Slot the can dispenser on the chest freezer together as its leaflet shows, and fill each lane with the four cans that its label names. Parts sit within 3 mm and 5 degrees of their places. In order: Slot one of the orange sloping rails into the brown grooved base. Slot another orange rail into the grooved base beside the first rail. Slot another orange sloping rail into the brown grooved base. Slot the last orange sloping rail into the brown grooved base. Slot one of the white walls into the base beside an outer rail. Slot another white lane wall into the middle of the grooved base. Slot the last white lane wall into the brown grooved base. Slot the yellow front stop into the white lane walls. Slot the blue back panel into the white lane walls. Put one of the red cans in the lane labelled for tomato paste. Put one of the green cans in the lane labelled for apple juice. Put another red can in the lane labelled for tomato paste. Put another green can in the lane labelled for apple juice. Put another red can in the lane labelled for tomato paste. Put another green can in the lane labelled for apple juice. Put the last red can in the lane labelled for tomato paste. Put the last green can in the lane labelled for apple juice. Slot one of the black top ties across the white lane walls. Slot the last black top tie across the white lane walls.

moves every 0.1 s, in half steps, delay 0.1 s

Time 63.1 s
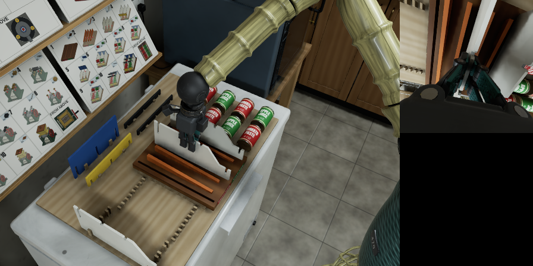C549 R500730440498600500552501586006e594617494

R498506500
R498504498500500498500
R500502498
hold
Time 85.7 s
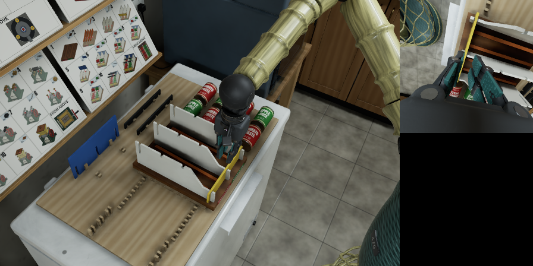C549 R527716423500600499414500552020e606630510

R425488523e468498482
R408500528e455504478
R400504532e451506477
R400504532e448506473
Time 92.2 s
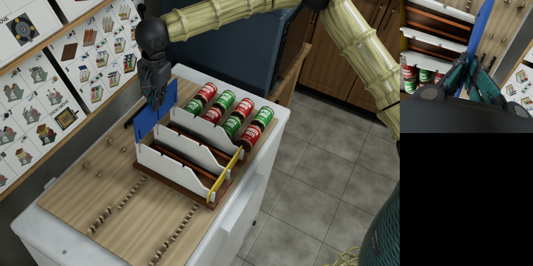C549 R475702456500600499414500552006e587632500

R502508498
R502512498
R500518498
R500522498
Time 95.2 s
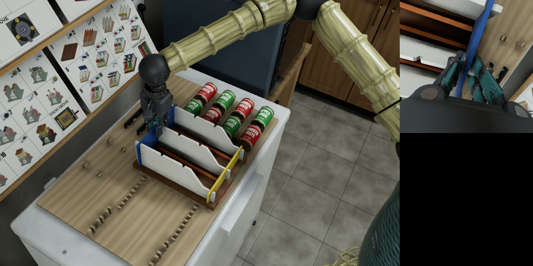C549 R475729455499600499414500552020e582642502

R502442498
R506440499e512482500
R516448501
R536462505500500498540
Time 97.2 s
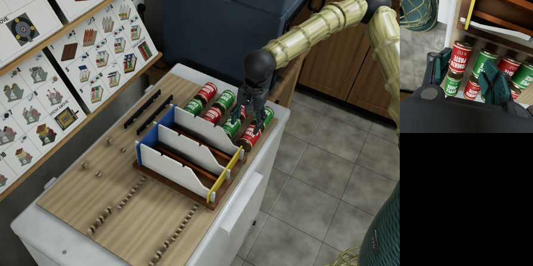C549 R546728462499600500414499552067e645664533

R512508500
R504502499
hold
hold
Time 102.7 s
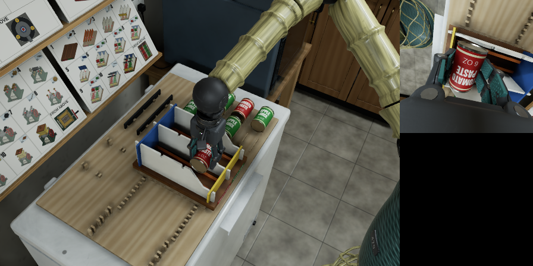C549 R512718419500600499414501552053e594628502

R500550500e484520501
R502554500e484518501
R502556498e482520499
R502552498e481520498
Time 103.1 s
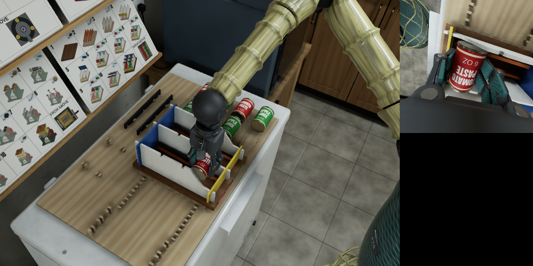C549 R512729419500600499414501552053e590632502

R500542498
R500528500
R502516500
R502508498
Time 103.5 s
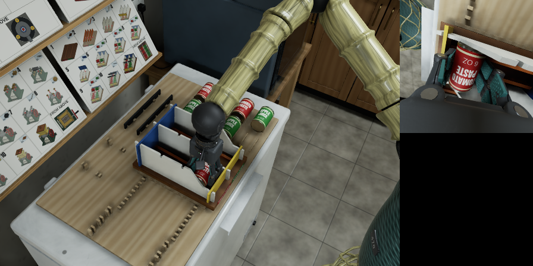C549 R512738419500600499414501552053e587636502

R500502498
hold
R500498500
hold
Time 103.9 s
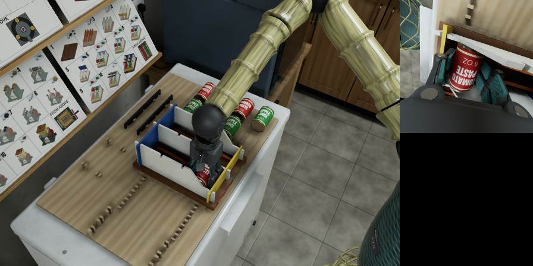C549 R512740419500600499414501552053e587636501

R500500498500500500510
R500500498500500500507
hold
hold
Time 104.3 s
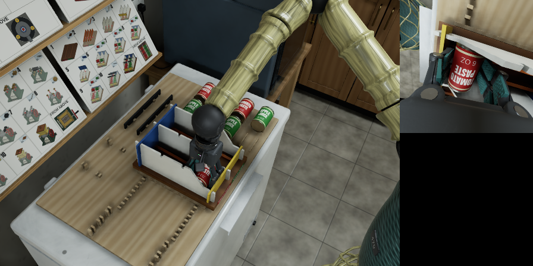C549 R512740419500600499414501552063e586636501

hold
hold
R500478500
R500456500e515488503
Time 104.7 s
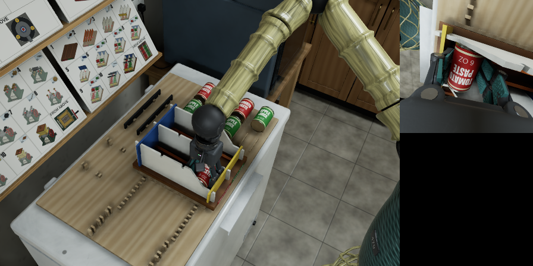C549 R512740419500600499414501552060e587636501

R502440500e519484502
R502434500e521480502
R503428504e525476501
R505430513500500498507e530480506
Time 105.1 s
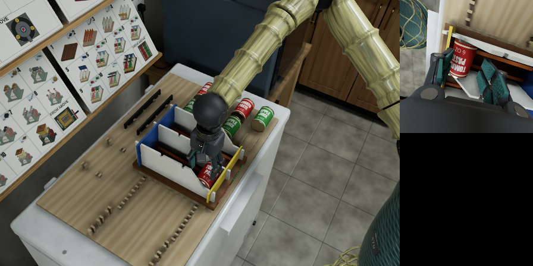C549 R512730419500600499414500552060e591632502

R515446534e540492519
R523464555502500500500e554506536
R533482577e569522550
R538494592e580534558
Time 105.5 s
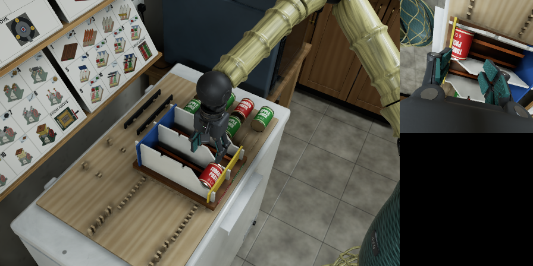C549 R515716426500600499414501552067e600631507

R542500600e585544559
R542502600e584548555
R541506596e583550549
R538512592e575554542
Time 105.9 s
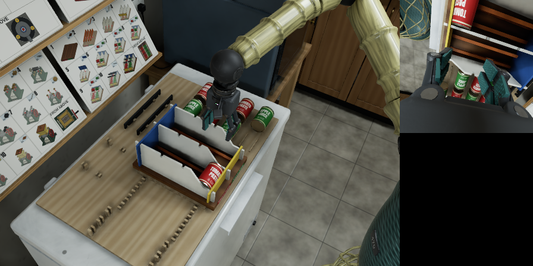C549 R524716447500600499414500552067e618640520

R534532581e562558537
R530556570e551558531
R523564557e539552523
R519556545504500499500e530544517
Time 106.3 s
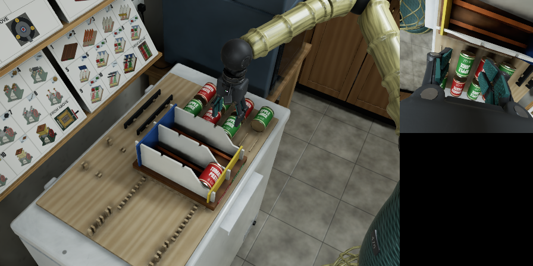C549 R531723465500600499414500552067e633653528

R514540530
R510524518
R503510507
hold
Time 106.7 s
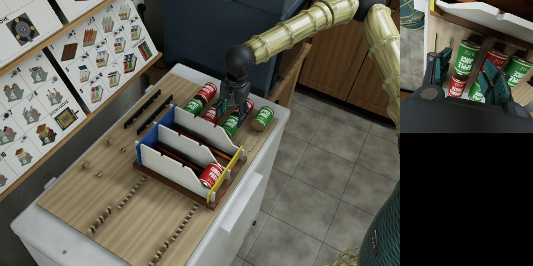C549 R535732473500600500414500552067e639660531

R500500498
hold
R500502500
R500516500
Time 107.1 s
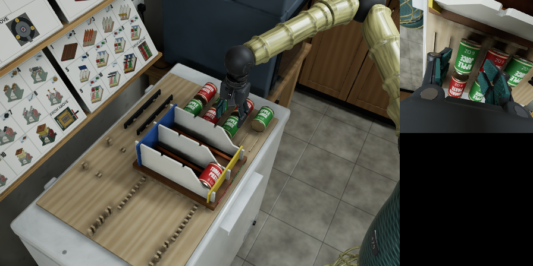C549 R535732473500600500414500552067e639660531

R500534500
R500550500
R500556500
R500548500
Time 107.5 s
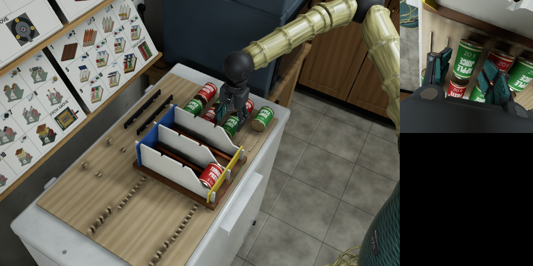C549 R535739473500600500414500552067e638661531

R500534500
R500518498
R500508498
hold
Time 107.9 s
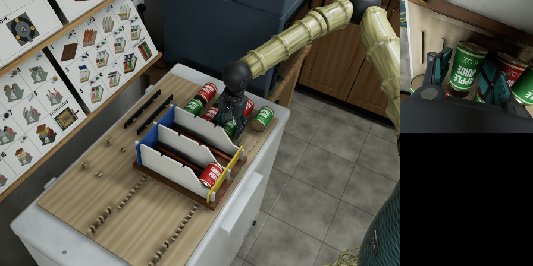C549 R534747473500600500414500552067e636662531

hold
R502500500500500500460
R502500500500500500460
R500498498500500500460
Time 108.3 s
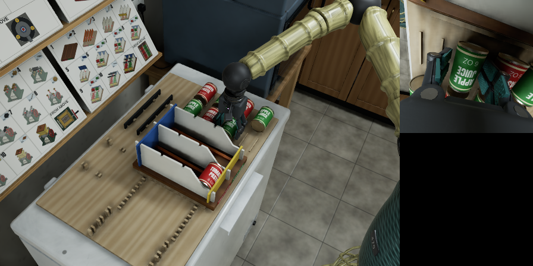C549 R535748474500600500414500552064e636663531

R500498498500500500460
R500498498500500500490
R500498498500500500490
R500498498500500500490
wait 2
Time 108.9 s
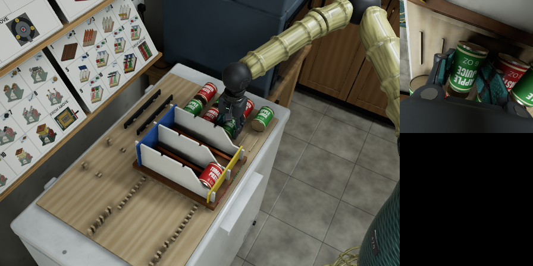C549 R534748473500600500414500552053e636662531

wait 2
R500478500
R500458500e511500502
R502442498e513496502
R501436496e508490498
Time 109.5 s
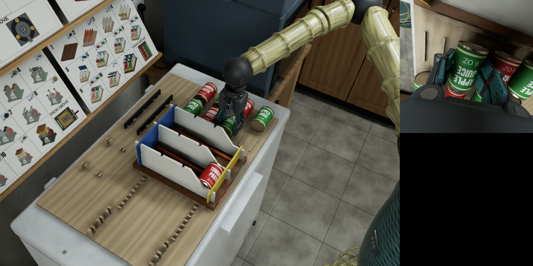C549 R534742474500600500414500552053e637662531

R496430489
R494428481
R490418467
R487416456
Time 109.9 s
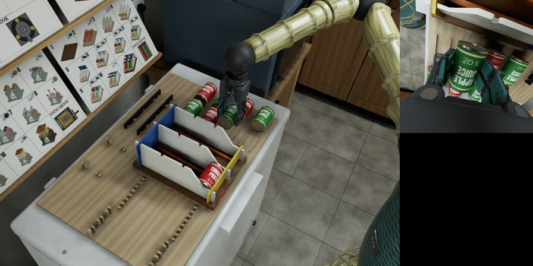C549 R534727471500600500414500552053e638658530

R485430446
R482450436e459454477
R475472423498500500500
R473490414
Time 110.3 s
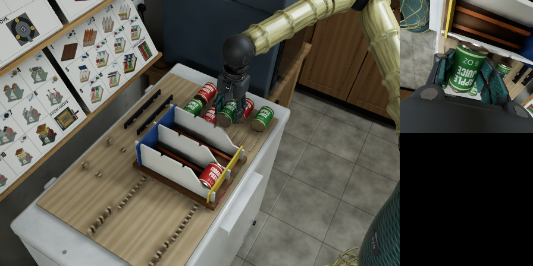C549 R530714458500600500414500552053e631647526

R475500415
R480502428498500500500
R486506450e464486483
R492508471
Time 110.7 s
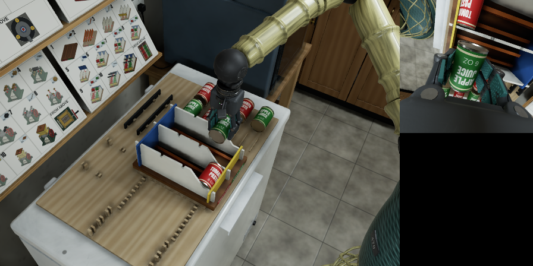C549 R525714442501600500414501552053e618636518

R496506489
hold
hold
hold
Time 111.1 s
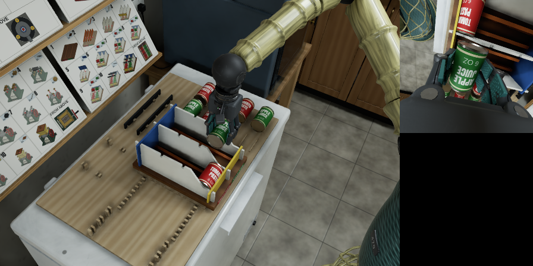C549 R524715439500600499414501552053e614636516

R500504498
R500508498
R502514500
R502520500
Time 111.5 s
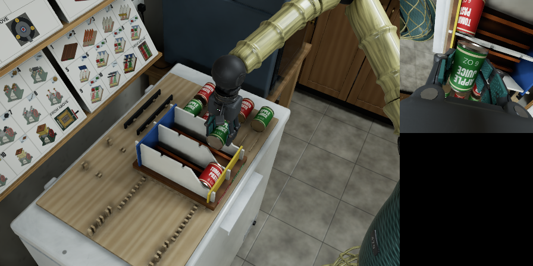C549 R524716439500600499414501552053e614636516

R500530498
R500540498
R500548498
R502554498e484522503
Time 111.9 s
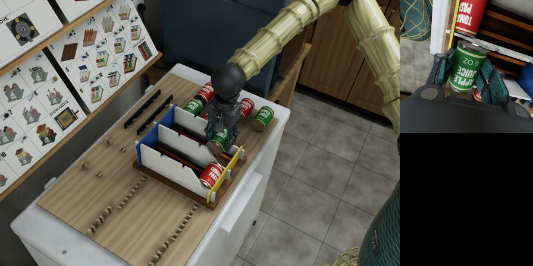C549 R524724439500600499414501552053e612638516

R502556498e485524505
R500554500e484520501
R500540498e488514500
R502528498
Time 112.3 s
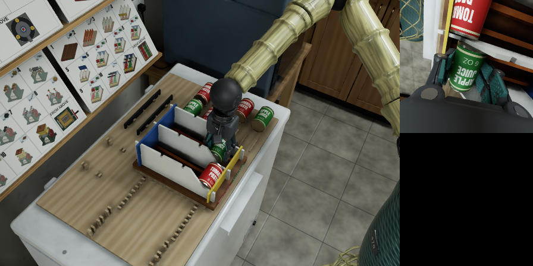C549 R524736439501600499414501552053e609642517

R502516498
R502508498
hold
R500500500
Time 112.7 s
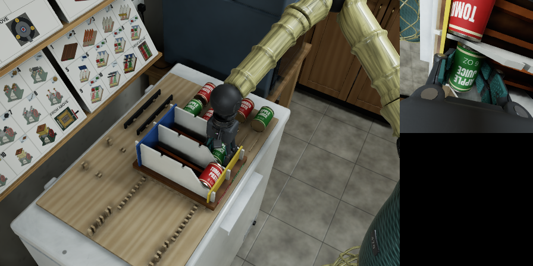C549 R524740439500600499414501552053e607643517

hold
hold
R502498498500500500510
R502498498500500500507
hold
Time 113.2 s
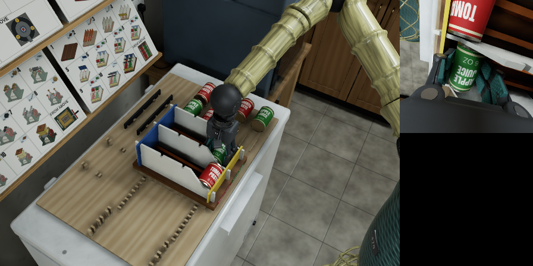C549 R524740439500600499414501552060e607644517

hold
hold
hold
R500480498
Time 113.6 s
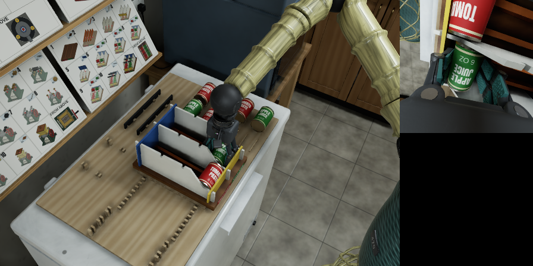C549 R524740439500600499414501552060e608644517

R500458498
R500442498
R500436500e518484501
R499432504e518486501
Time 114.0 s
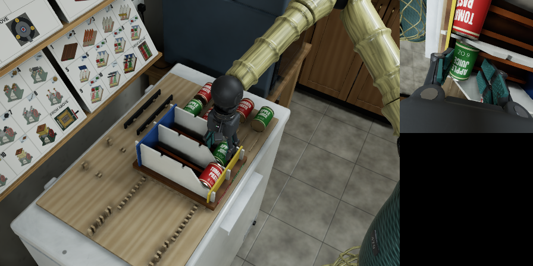C549 R524731439500600499414501552060e610641517

R498434513500500500507e520486500
R495442529e525494505
R493456548e531506512
R488476574502500500500e534518520
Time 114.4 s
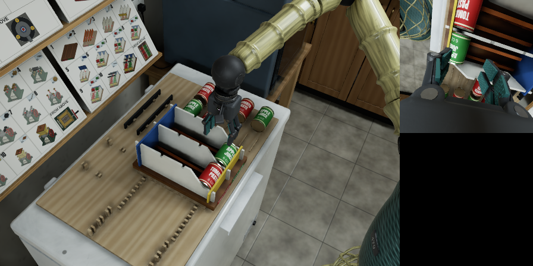C549 R524717444500600499414500552067e615638518

R486494594e537530525
R486508598e536534526
R488516594e528534521
R488538584e522536518
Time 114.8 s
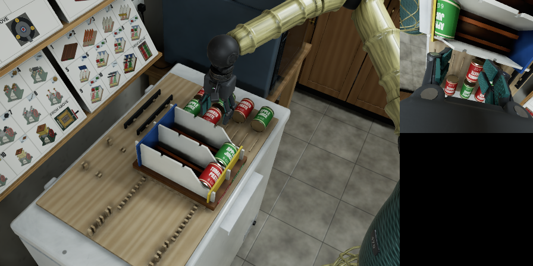C549 R521716461500600499414500552067e623644523

R488558576e513538516
R490560563e509532513
R493552550e506524509
R496536531e505518507
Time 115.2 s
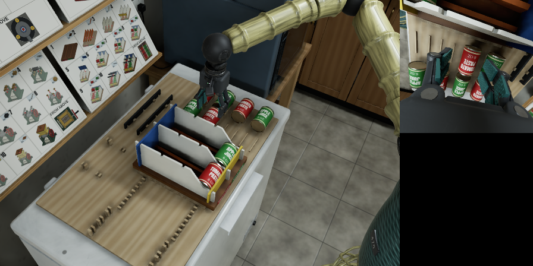C549 R518728479500600499414501552067e627652527

R498520519e501512504
R500508508
hold
R500500498502500500500
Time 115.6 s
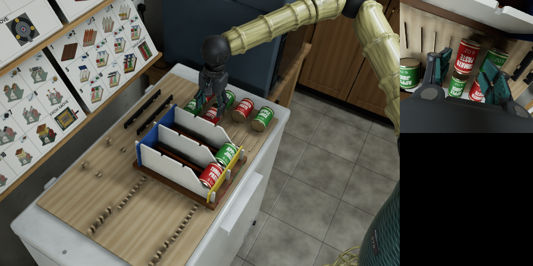C549 R518732483500600499414500552067e628655528

hold
R500502498
R500516500
R500534500
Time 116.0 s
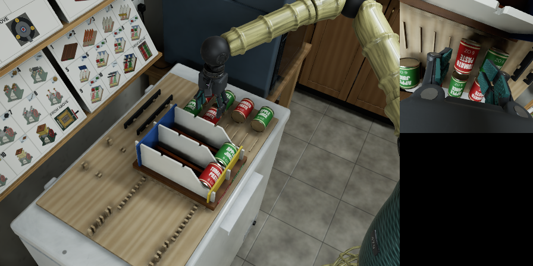C549 R518733483500600500414500552067e628654528

R500552500
R500558500
R500548498e493518503
R500534498
